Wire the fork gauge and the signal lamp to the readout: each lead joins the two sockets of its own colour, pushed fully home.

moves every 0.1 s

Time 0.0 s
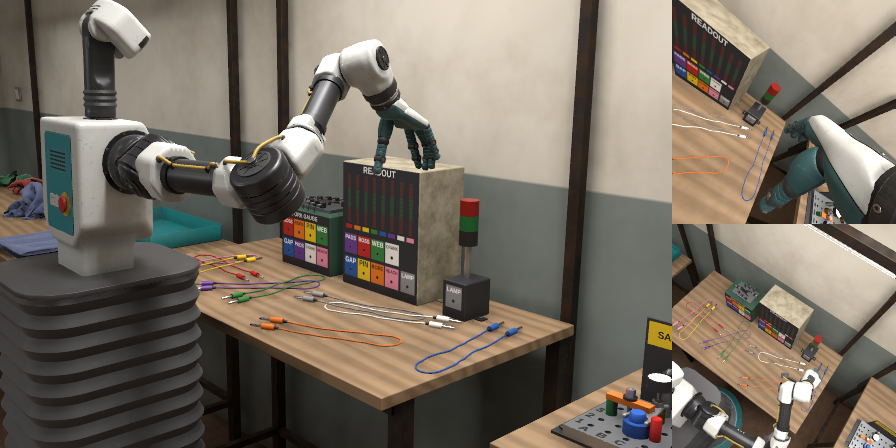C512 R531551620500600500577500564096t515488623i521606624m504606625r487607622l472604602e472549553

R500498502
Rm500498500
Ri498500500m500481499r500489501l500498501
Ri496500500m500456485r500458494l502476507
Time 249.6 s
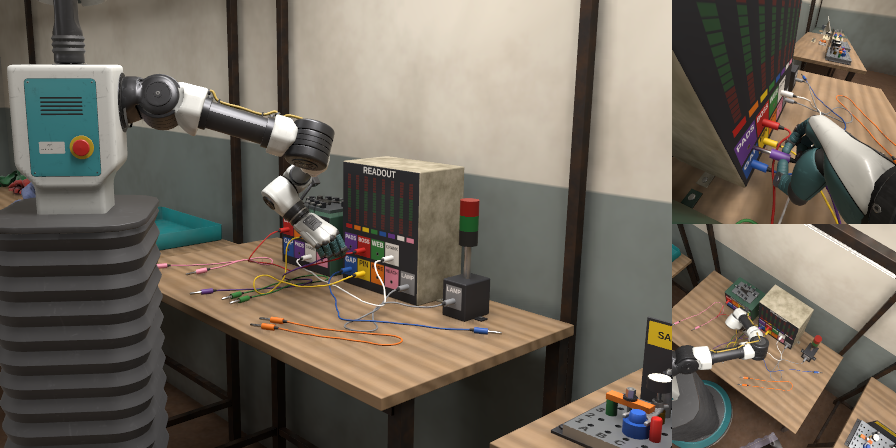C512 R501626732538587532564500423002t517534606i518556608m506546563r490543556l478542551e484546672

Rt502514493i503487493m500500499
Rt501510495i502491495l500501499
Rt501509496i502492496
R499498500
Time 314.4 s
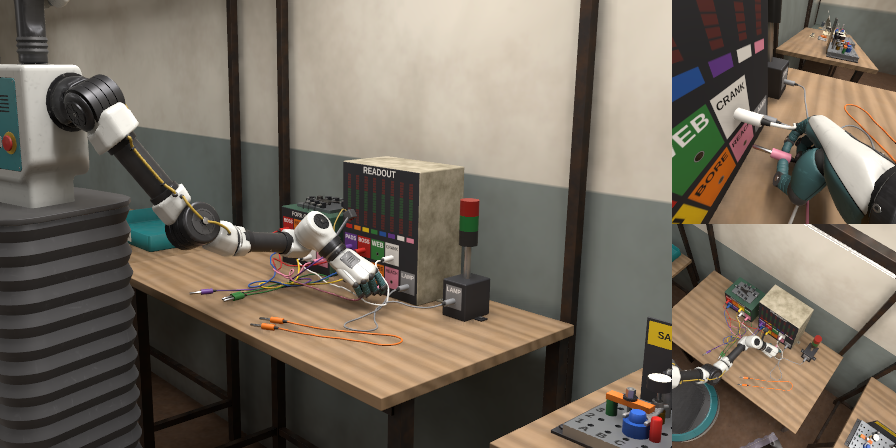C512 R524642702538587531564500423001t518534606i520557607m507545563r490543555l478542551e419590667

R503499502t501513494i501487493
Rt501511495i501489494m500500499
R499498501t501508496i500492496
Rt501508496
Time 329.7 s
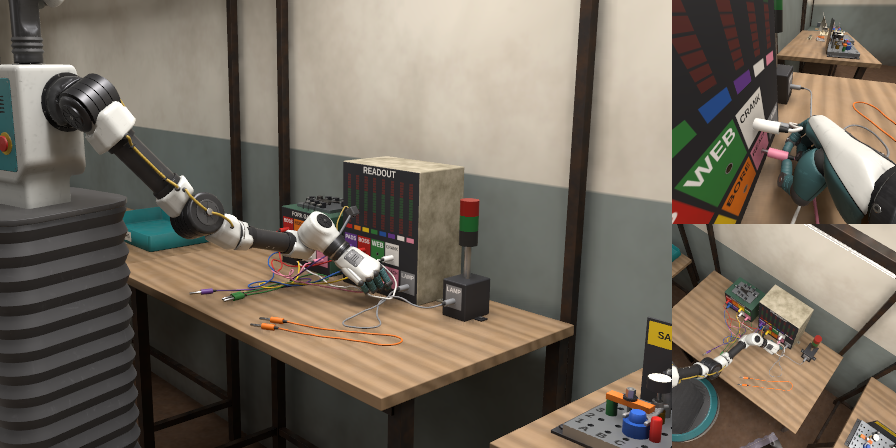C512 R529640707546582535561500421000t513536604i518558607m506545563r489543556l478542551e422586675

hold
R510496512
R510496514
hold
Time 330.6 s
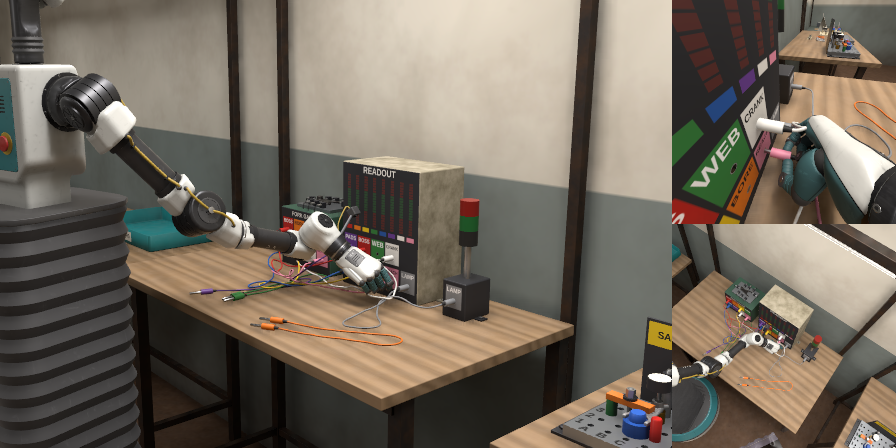C512 R530640708546582535561500420000t512537603i518558607m506545563r489543556l478542551e423586676

R511495514
hold
R509495513
hold
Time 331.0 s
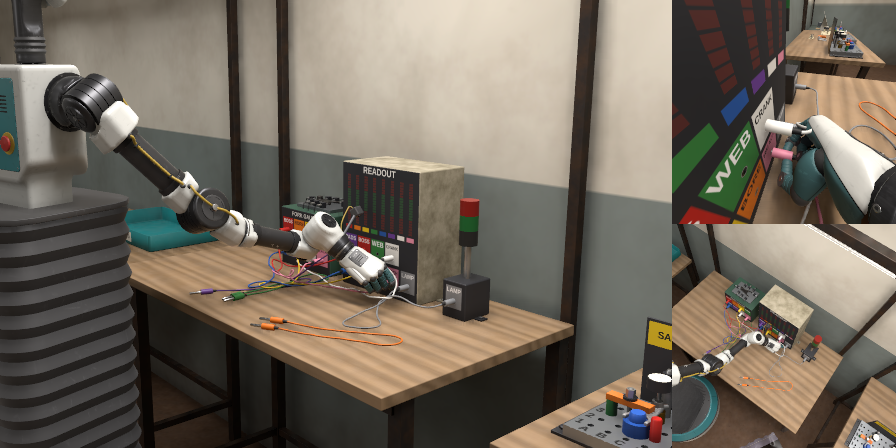C512 R532640709546581535561500421000t513537603i519557607m506545562r489543556l478542551e424584678

hold
hold
R504495509
R505495511
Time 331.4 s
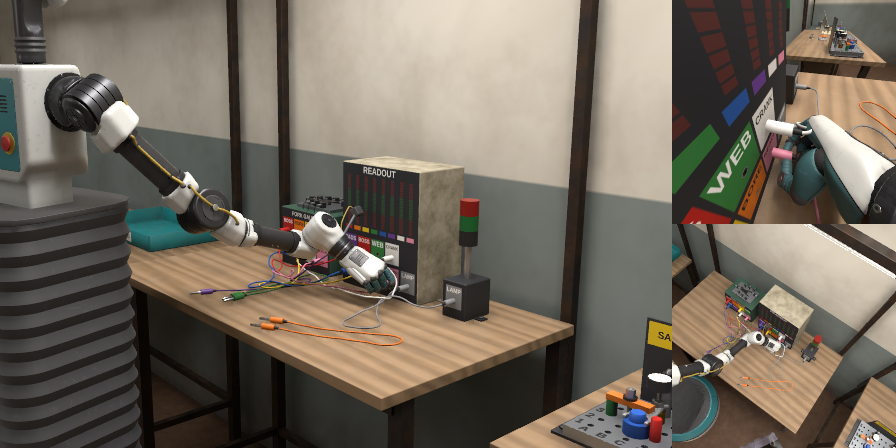C512 R532640710546581536561500421000t513537603i518557607m506545562r489543556l478542551e424584678

hold
R505495510
hold
hold
R506495511
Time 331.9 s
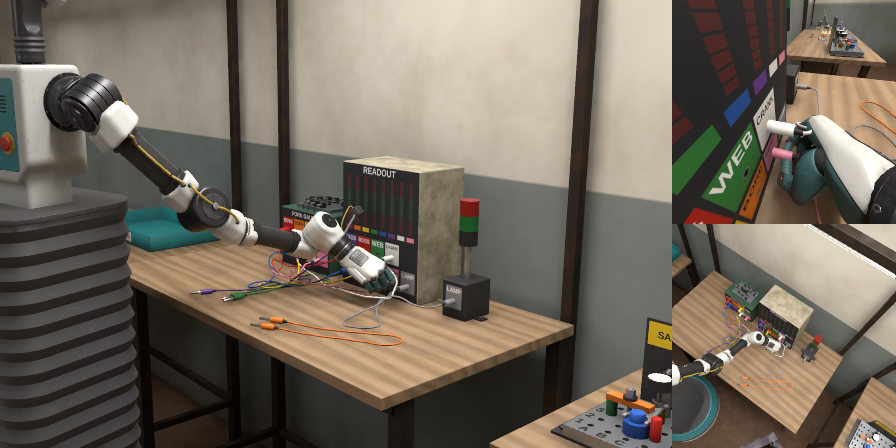C512 R532640710546581536561501421000t513537603i519557607m506545562r489543556l478542551e425584679

R507495512
hold
hold
R502494507
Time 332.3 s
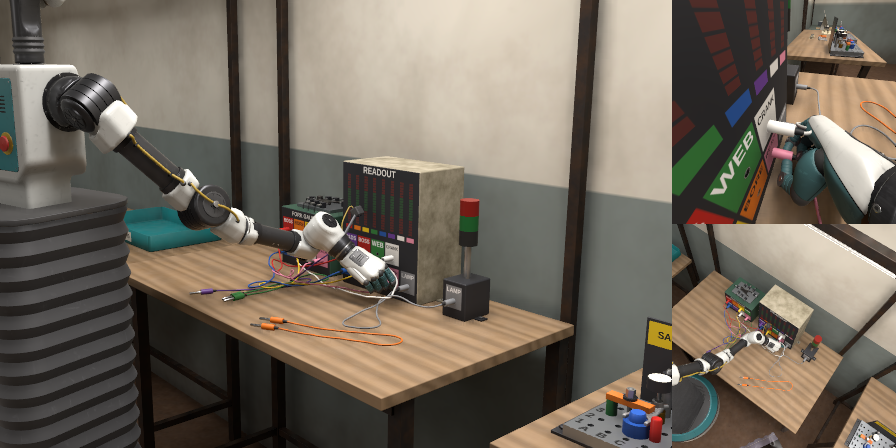C512 R532640710546581536561501421000t513537603i518557607m506546562r489543556l478542551e425583680

R499494503t506517491i504482488m500499503r500499502l501499501
R499495503t505503499i501496496m500500505r501497506l501499503
R499495504t503493503i499507500m500499509r500498507l501498507
Rt504490503i499508500m500499506
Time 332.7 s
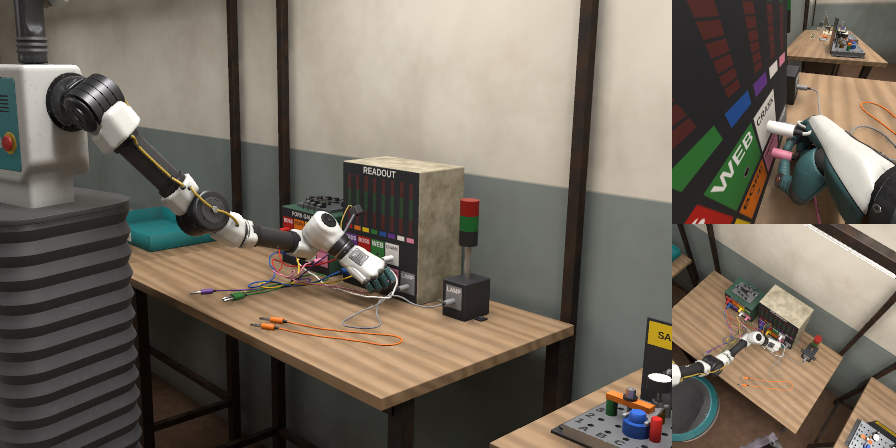C512 R532639710546581537562500421005t516533606i518562607m506544568r490540562l479540556e424585677

Rt503490502i499508500m500500505r500500504
Rt501496500m500500505r500500504l500500502
Rt499500500i500503500m500500505r500500505
Rm500500506r500500505
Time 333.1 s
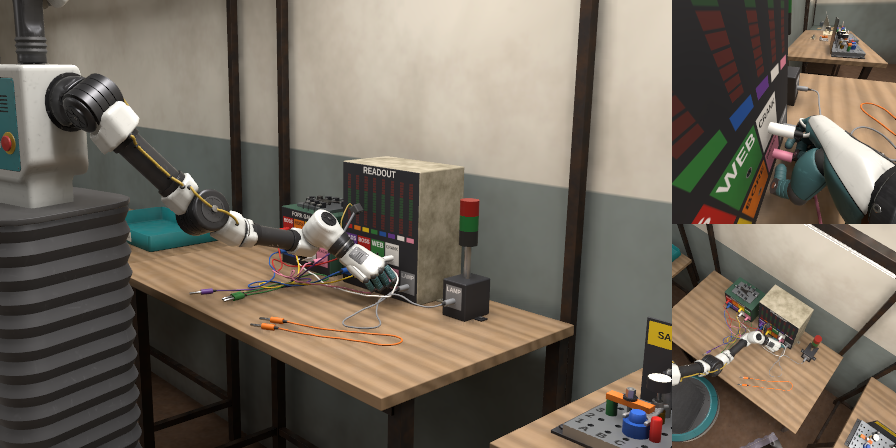C512 R532639710546581537562501421014t517527607i517568608m506543572r490540566l478540559e424585677

R497499499m500501507r500500504
R488494492
R479489483i500499500
R471484476i500498500m500500499r500500499
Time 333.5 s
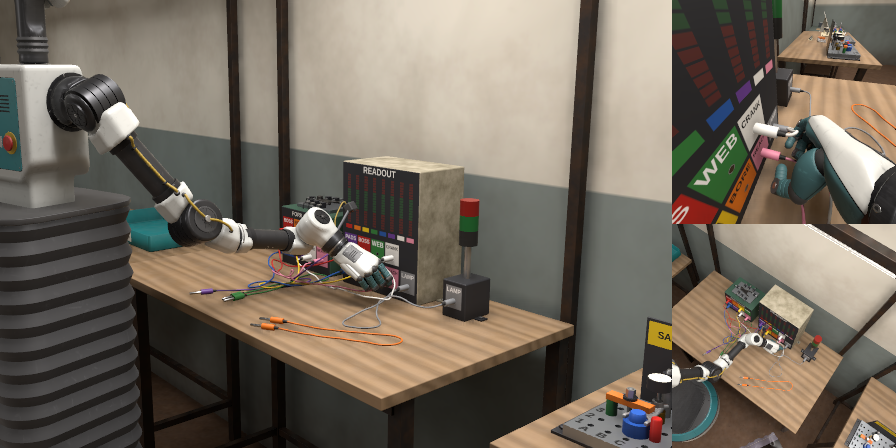C512 R527636706546581536562500421014t517527607i517568608m506544579r490540569l479540559e420589670

R466480473m500499496r500500498
R463476471499499501500i500498500r500500498
R462471470499498502500r500500498
R468475472497492508500
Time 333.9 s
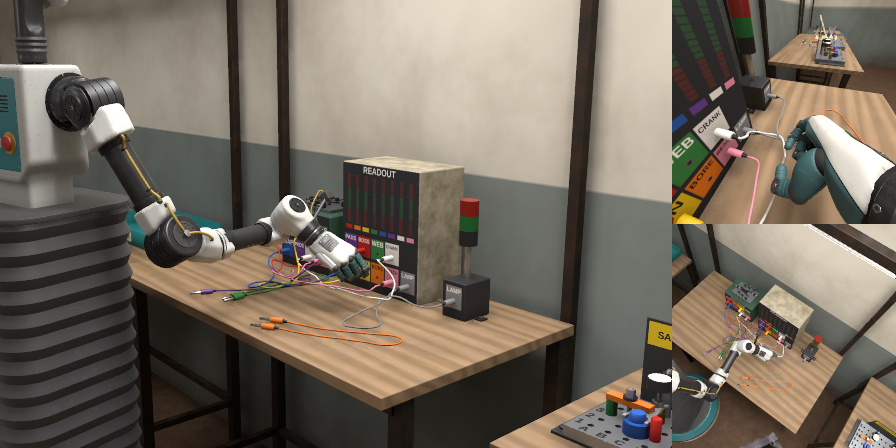C512 R512626693543582536563501423012t517527607i517566608m506543575r490540567l479540559e413594647

R476485478493484518500
R483493484488477524500
R486498488486473526500
R488500489487471524500
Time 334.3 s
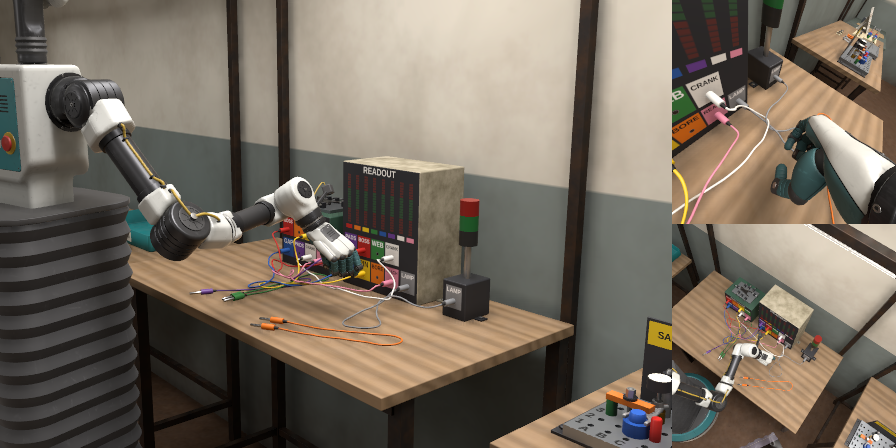C512 R503625686502596529583514447012t517527607i517566608m506543575r490540566l479540559e420585630

R489499489488469522500
R489499488491468521500
R488500488495467520500
R488501488498467519500
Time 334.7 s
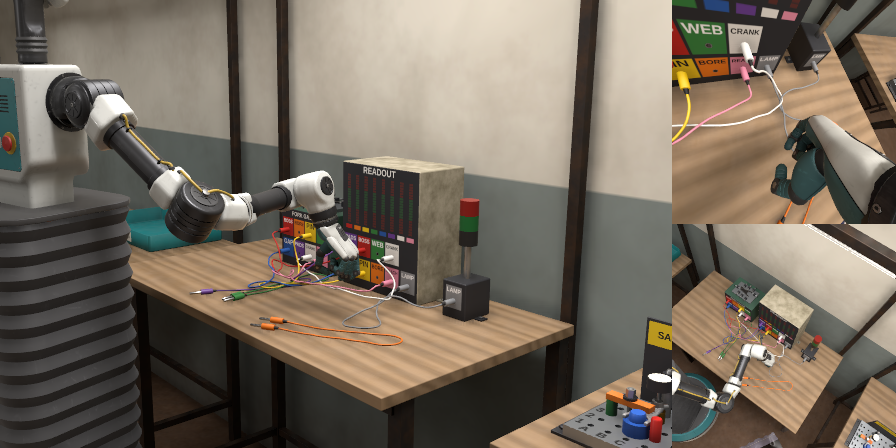C512 R497626680465593510592536486012t517527607i517566608m506543575r490540566l479540559e429574624

R488501488499468518500
R488500489501468515500
R488501491504469512500
R489501491507471510500
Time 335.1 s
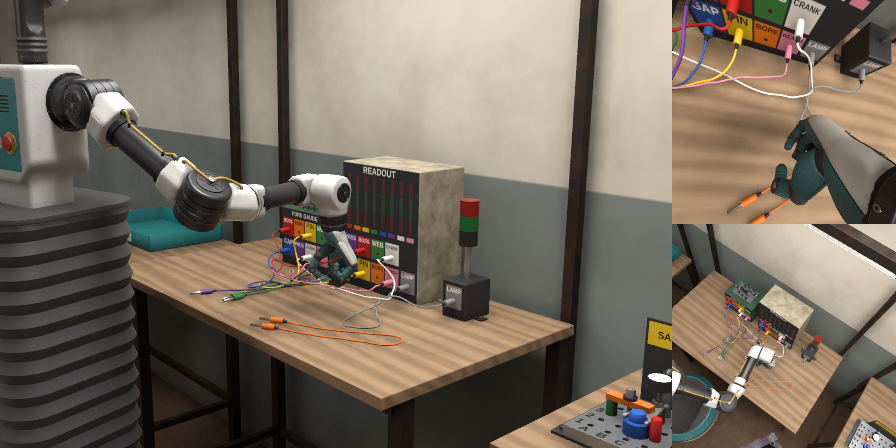C512 R492627675445583492579555528012t517527607i517566608m506543575r490540566l479540559e433568623

R489501490509473508500
R489501490511475506500
R490500491512475506500
R490500491513475506500
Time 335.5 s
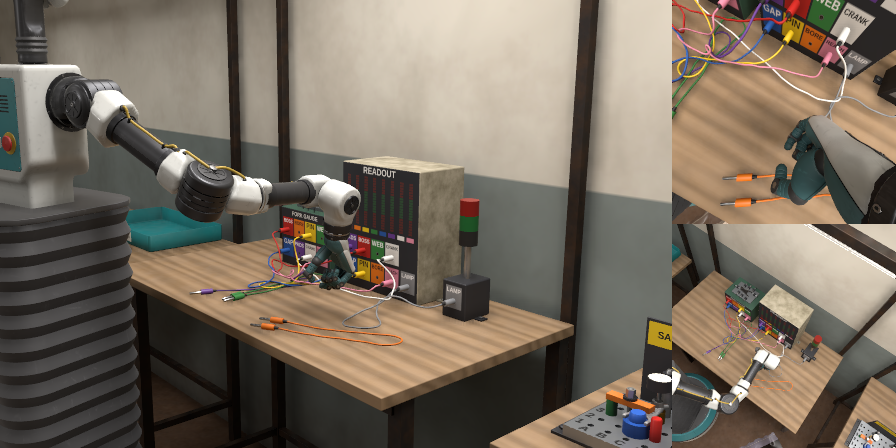C512 R488627670442580483557554562012t517527607i517566608m506543575r490540566l479540559e435562620

R489501491514474504500
R487501489517474501500
R486501488520474498500
R486501488523474497500
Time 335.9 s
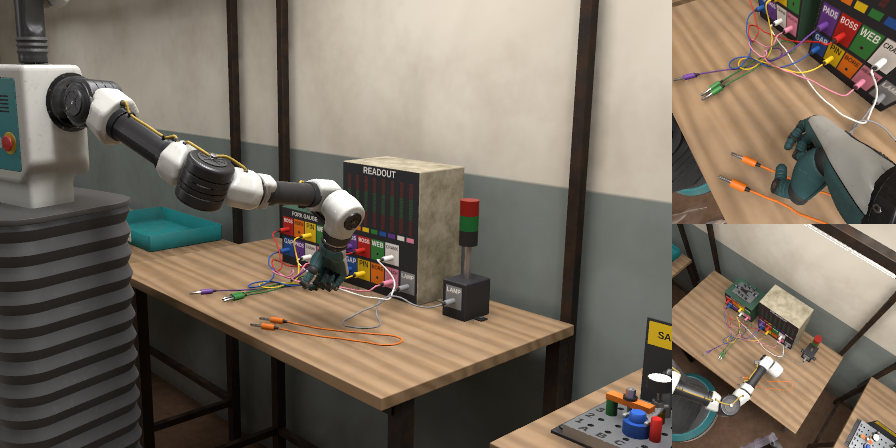C512 R483629666448584484527534590012t517527607i517566608m506543575r490540566l479540559e436557616

R486502489524476496500
R485506492522479497500
R483512495520483499500
R484515499514488500500
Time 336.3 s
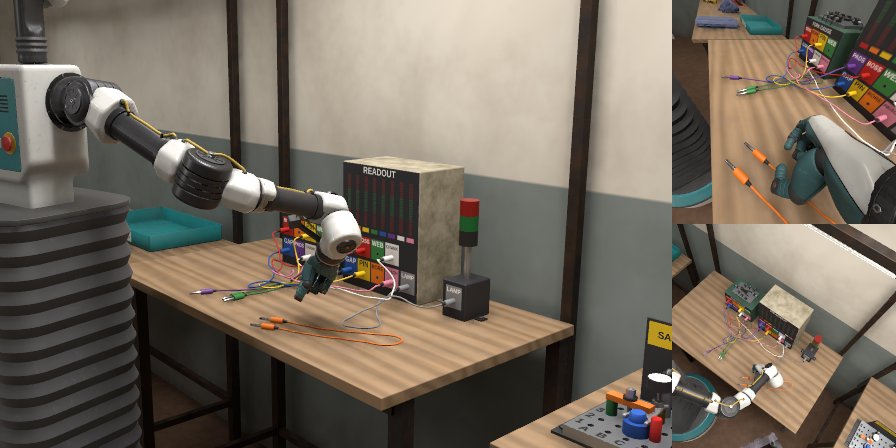C512 R477633663454589497501504600012t517527607i517566608m506543575r490540566l479540559e435555614

R488514501
R492509502501498500500
R495504502
hold
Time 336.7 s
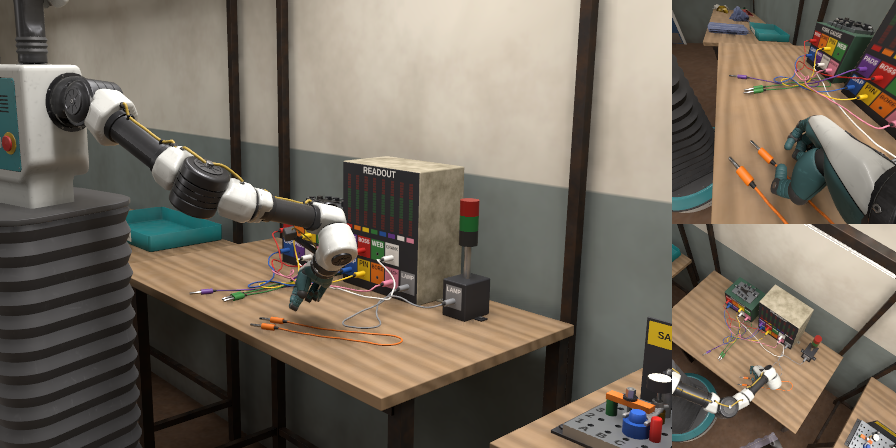C512 R475637663454589498497501600012t517527607i517566608m506543575r490540566l479540559e433560615

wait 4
R499499501
hold
R499498501
hold
R499498501
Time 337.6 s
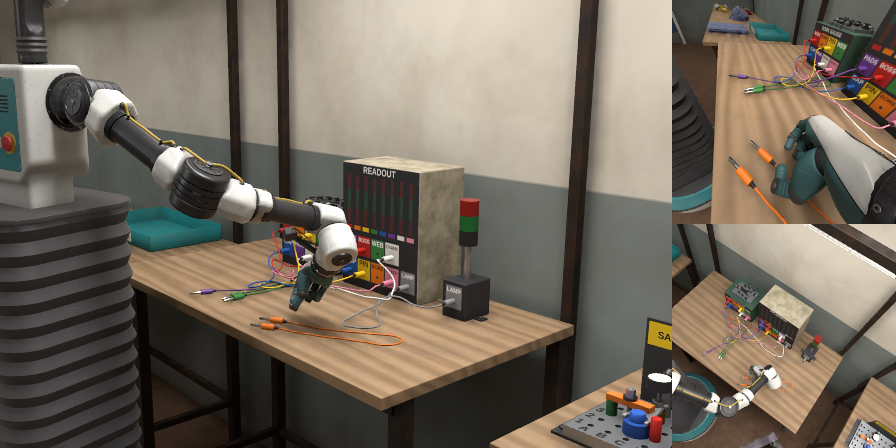C512 R475637663454589498497501600012t517527607i517566608m506543575r490540566l479540559e433560615

R497500501
R491507502501502500500
R486514504501504500500
R483518504501505499500
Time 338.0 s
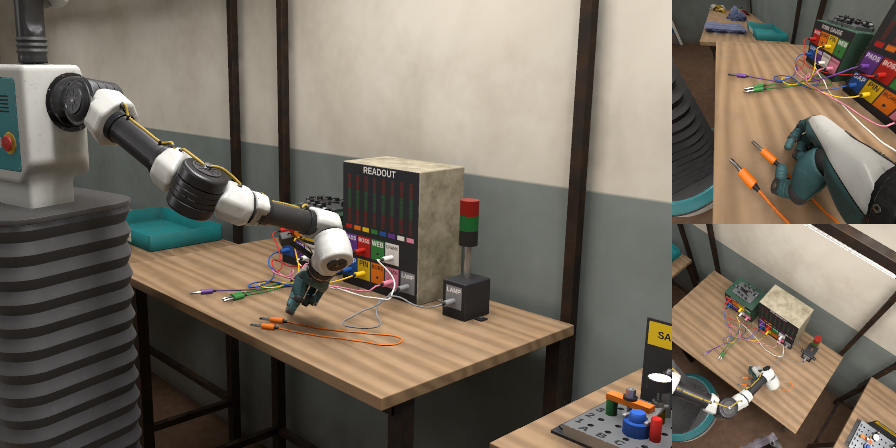C512 R472641664454589500500500600012t517527607i517566608m506543575r490540566l479540559e432561614

R485519504501505499500
R490516502
R496511501
R499504501
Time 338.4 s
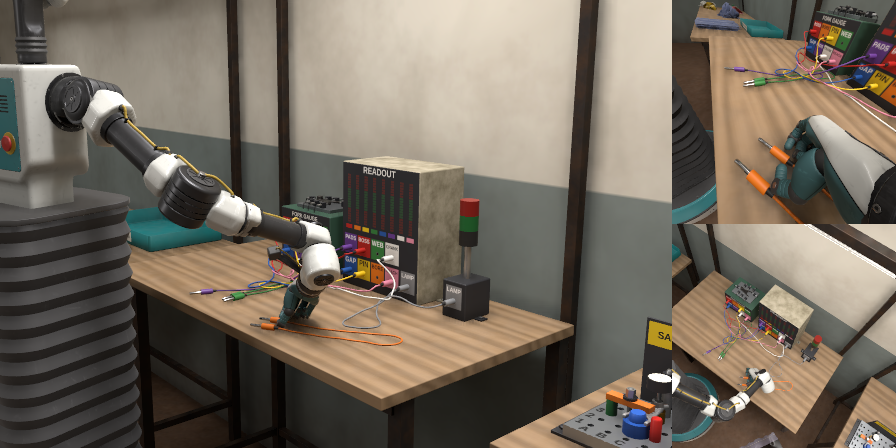C512 R468648665455589503504499600012t517527607i517566608m506543575r490540566l479540559e429565613

R499500501
Rt500501500
hold
Rt500505500i500495500
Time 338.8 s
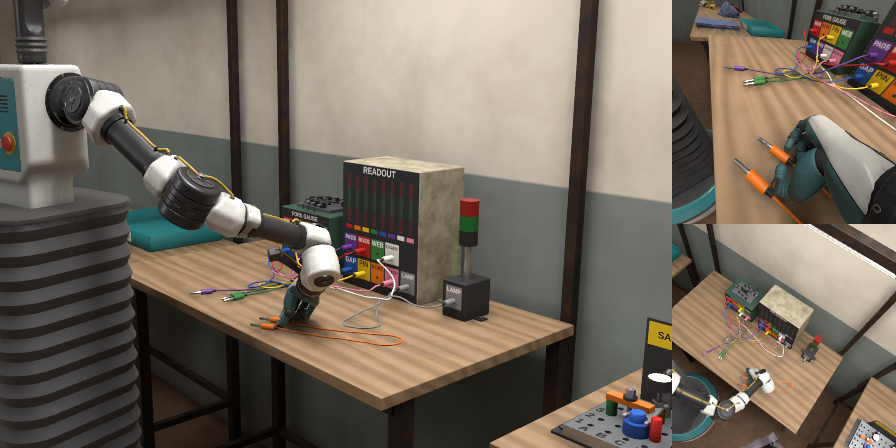C512 R468648665455589502504499600012t518528606i517566608m506543575r490540566l479540559e429565613

R500499501
Ri501495500
Ri501495500
Rt499502500i500495500
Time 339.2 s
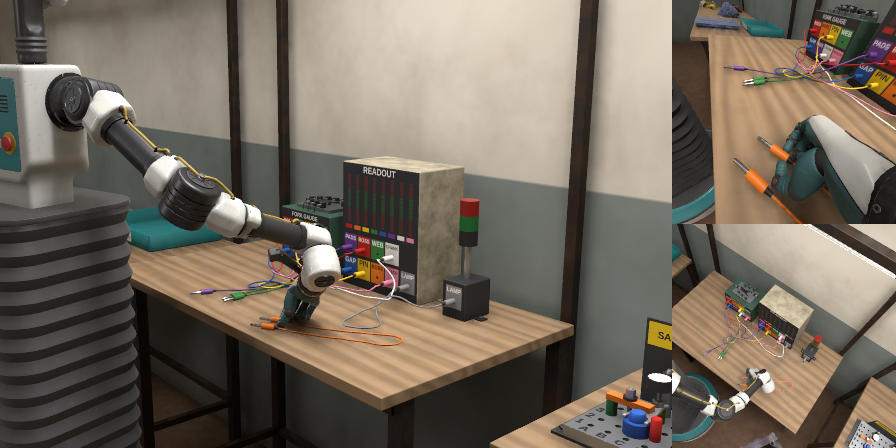C512 R468648665455589502504499600005t518532606i518560608m506543575r490540566l479540559e429565614

Rt500498500i500499500
Rt500503497i501496497m500500498r500500498l500500499
Rt501508496i502492495m500500497r500500497l500500497
Ri501494496m500500497r500500497l501500497
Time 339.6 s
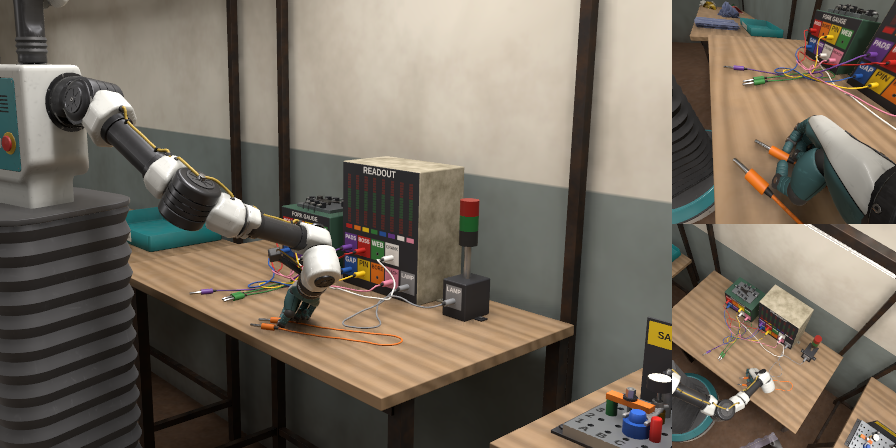C512 R468648665455589502504499600002t518533605i519558607m506543573r490540565l478540558e429565614

Rt500504499i500495498m500500497r500500497
Rm500500497r500500497l501501498
Rm500500497r500500497l500501498
Ri501495498m500500497r500500497l500500498
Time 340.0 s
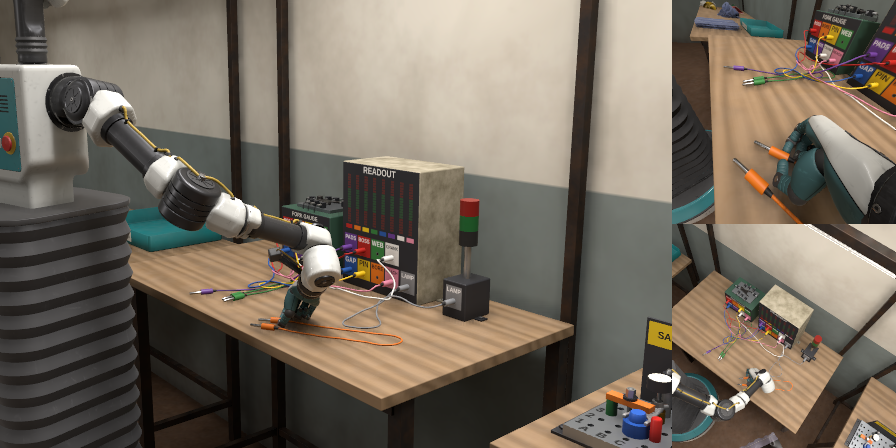C512 R468648665455589503504499600002t518534606i518558607m507543569r490540561l479540555e429565614

R500496501499501500500t500505498i501494497m500500497r500501497l500500498
R501485502498503500500t501505498i502493497m500500497l500501498
R503474505497507500500t501507497i502491496m500500497r500501498l500501498
R510472511493517501500r500501498l500501498
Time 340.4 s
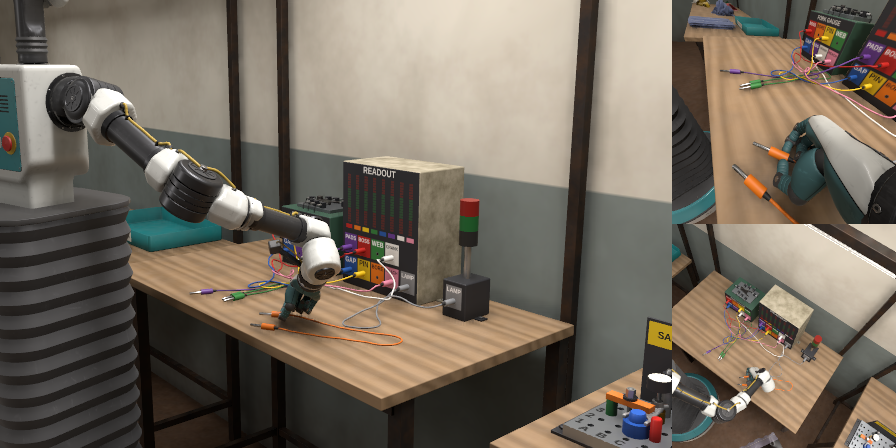C512 R469643666455589503509502600002t517534606i519558608m507543565r490541558l478541552e431559610

R515477517489526503500m500501498
R517483519488529503500
R516488518490529502500m500501499r499501499
R515491516492528501500t502508496i501491495
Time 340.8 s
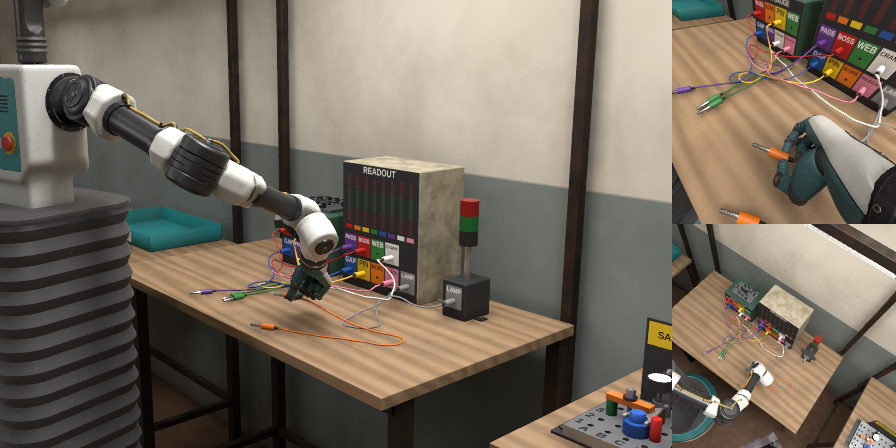C512 R475637672453588506541516590002t517534606i519557608m507544563r490542557l478542551e434547608

R513492515493527501500r500502499
R511492513494524500500
R509493512494522499500t502507497i501492496
R509493512495522498500
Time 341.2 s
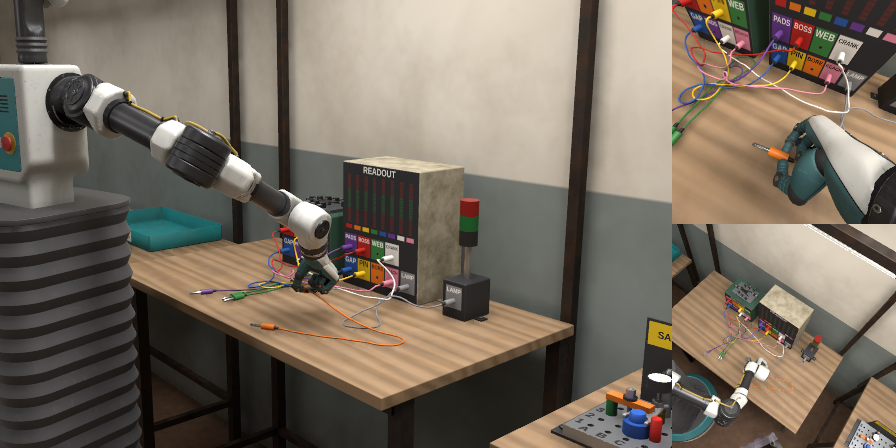C512 R481634678456589514570524567002t518534606i519557608m507545563r490543556l478542551e435544607

R509494512495523498500i501491495
R511492514496526497500i501492495
R513492515497530496500i501491495
R514491517497533495500t501509496i502490494
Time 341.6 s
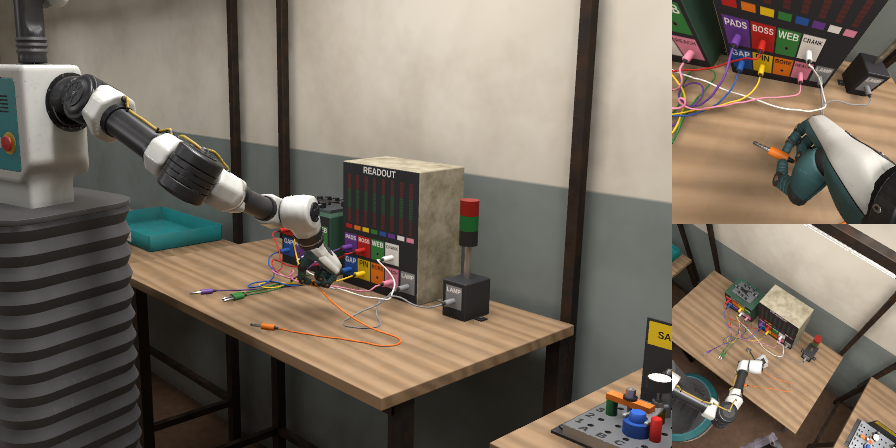C512 R487631684467592523591525532002t518534606i518557608m507545563r490543556l478542551e430554606

R515491518498535494500t502511495i503488493
R516490519499536492500t502513494i503487492
R516491519500536491500t502514492i501485490
R516491520502537491500t504516491i500484489
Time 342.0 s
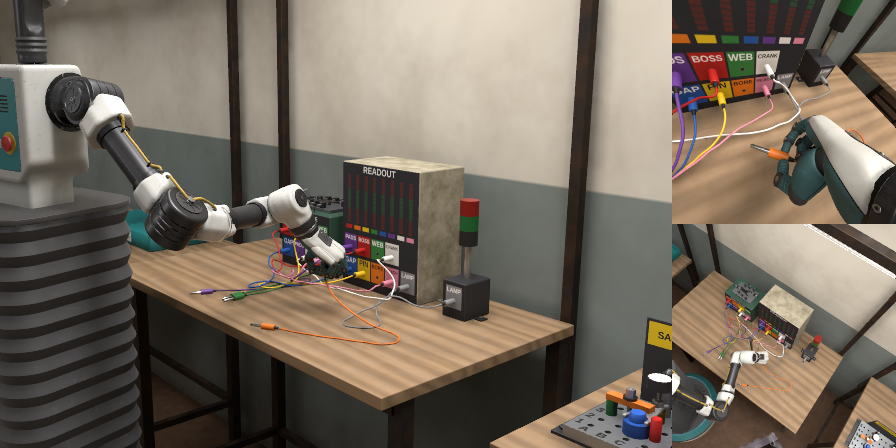C512 R495628692491594533597515483001t517534606i519557608m507545563r490543556l478542551e420579619

R516492520504537490500
R516494520505535489500
R518500521505533488500t503515492
R521514523503528489500
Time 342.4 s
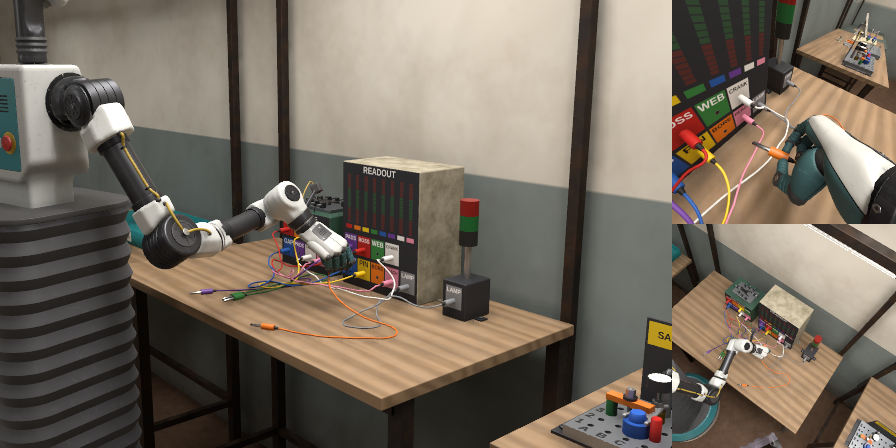C512 R502625699520591537581506442001t518535605i518557608m507545563r490543556l478542551e413594645

R523528524501521491500
R521534523501511495500
R518532518500504498500
R514522512
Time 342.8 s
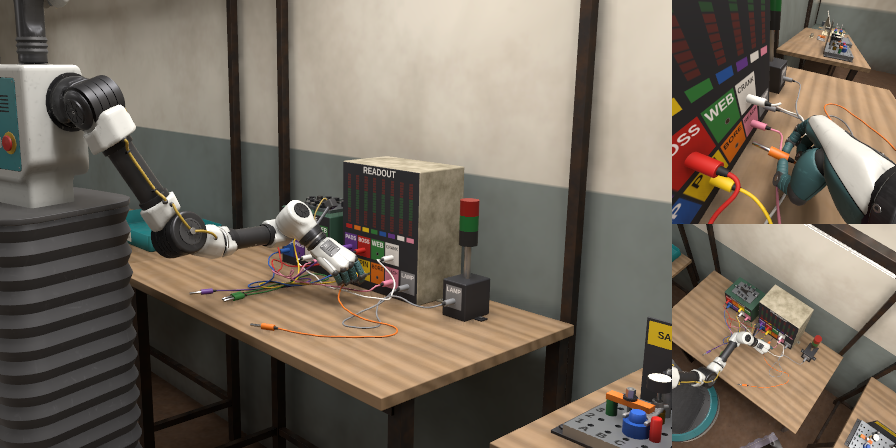C512 R513638710537587532564500423001t518535606i518557608m507545563r490543556l478542551e412595667

R511512509
R506504505
R502500502t502511495i502488493
Rt502507498i502492496m500501499
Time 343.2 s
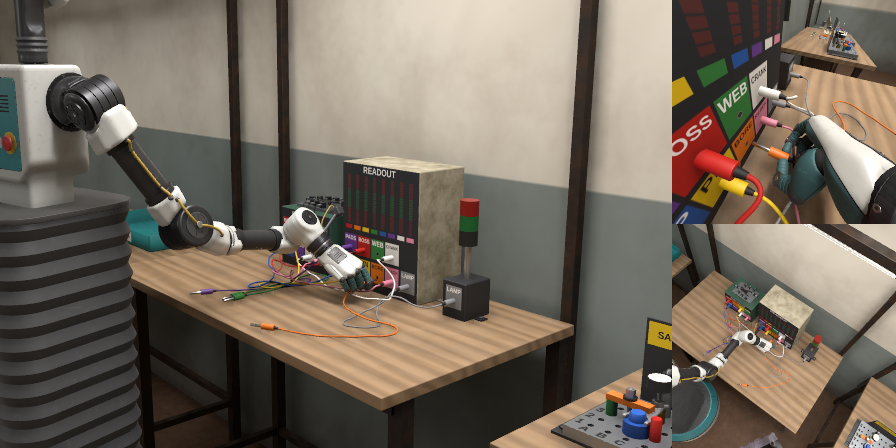C512 R517642712538587532564500423001t518534606i521557608m507545563r490543556l478542551e415592672

Rt501506498i499492495
Rt502507497i496492494
Ri500492495
hold
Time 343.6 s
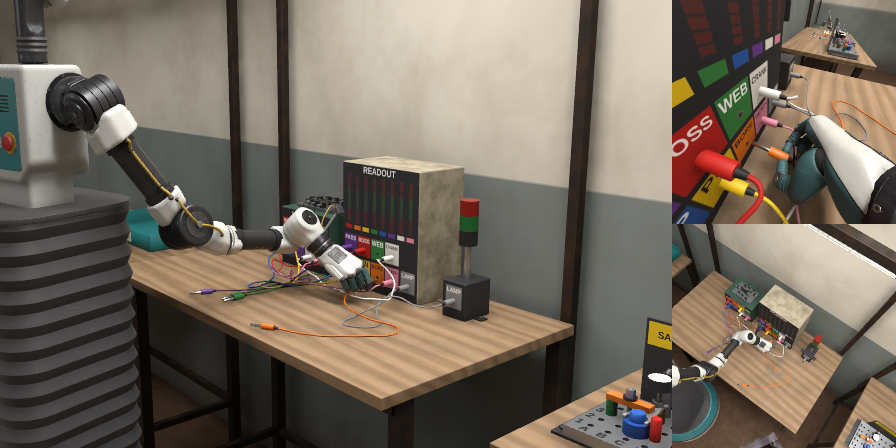C512 R517642712537587532564500423002t518534606i518557608m507546562r490543556l478542551e415592672

hold
hold
hold
R499498499
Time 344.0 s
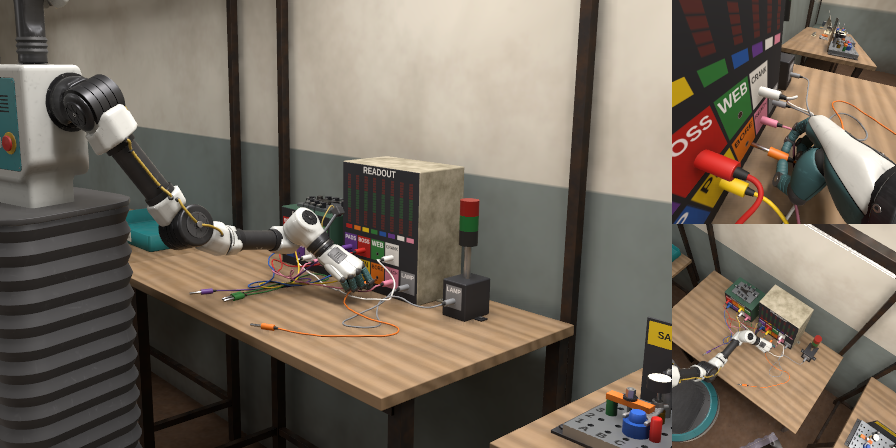C512 R517642712537587532564500423002t518534606i520557608m507546562r490543556l478542551e415592672

hold
hold
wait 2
R498499502
R499499503
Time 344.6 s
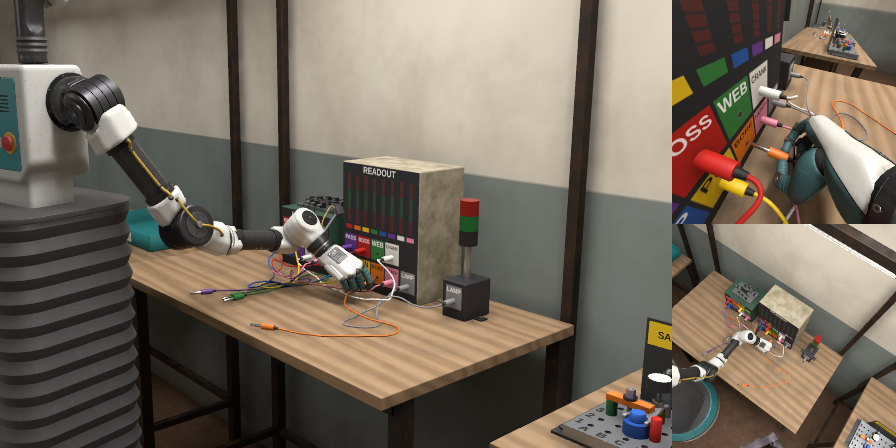C512 R517642713537587532564500423002t518534606i520557608m507546562r490543556l478542551e415592672

R501499504
R502497503
R500495502t503507497i500492495m500500501
R499494502
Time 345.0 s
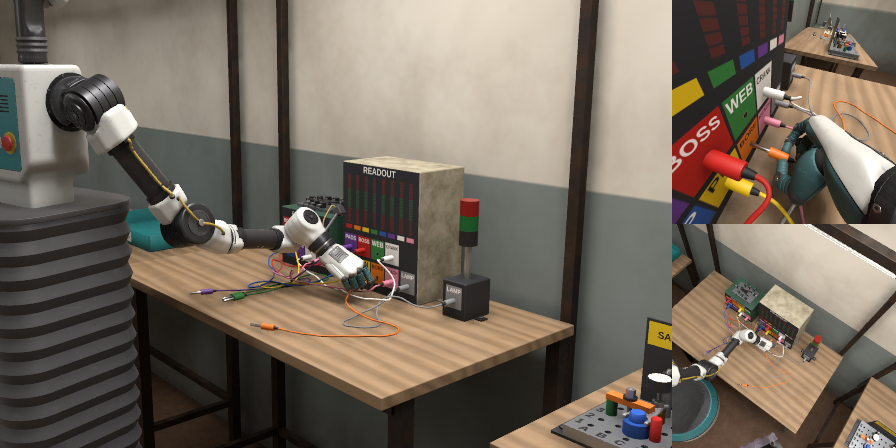C512 R517641714537587532564500423002t518534606i519557608m507546562r490543556l478542551e415592674

R499494502t503509496i501491494
R499494502t503511495i502490494
R499493503t503512494i503488493
R500494503t503514493i503487492
